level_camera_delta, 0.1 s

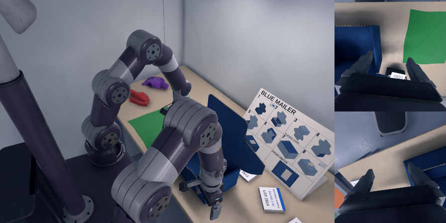R 119 811 435, 0 100 0, -36 0 93, 94. L 42 785 797, 0 100 0, -36 0 93, 94. Base. Camera 951, -2 66 75, 100 3 0

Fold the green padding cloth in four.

R500500500500500500460 L500500500500500500460
